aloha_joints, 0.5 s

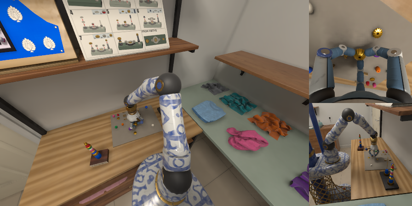R joints 24 38 38 109 -34 44 -46, 498 46 817, 0 0 -100, 18 98 0, 25, tips 0 -22 132, 17 9 132, -17 10 133. Torso joints 472. Base. Camera 14 115 1500, 65 -32 -69, -44 -90 0
[0.413, 0.663, 0.665, 1.910, -0.585, 0.770, -0.808, 0.18, 0.000, -0.022, 0.132, 0.017, 0.009, 0.132, -0.017, 0.010, 0.133, 0.472, 0.000, 0.000, 0.000]

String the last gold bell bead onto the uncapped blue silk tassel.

[0.605, 0.541, 0.696, 1.787, -0.420, 0.961, -0.916, 0.07, 0.000, -0.020, 0.130, 0.012, 0.007, 0.130, -0.012, 0.007, 0.129, 0.472, 0.000, 0.000, 0.000]
